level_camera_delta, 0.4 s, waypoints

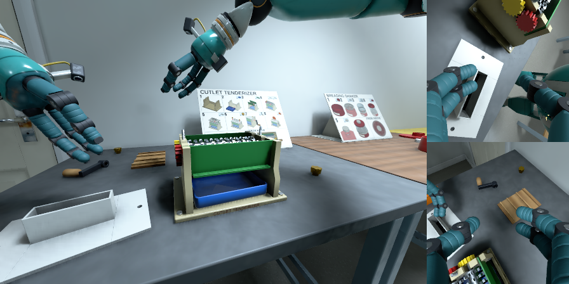R -95 -43 372, -74 65 18, 25 0 97, 45, tips 0 -32 145, 12 31 147, -12 31 146. L -195 57 215, 62 78 3, 66 -50 -56, 53, tips 0 36 145, 12 -34 146, -12 -34 147. Base. Head -46 14. Camera 188, 0 24 97, 100 0 0

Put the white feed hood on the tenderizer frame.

R500500500500500500501t500500500i500500500m500500500 L472520474543527520499t500500500i500500500m500500500
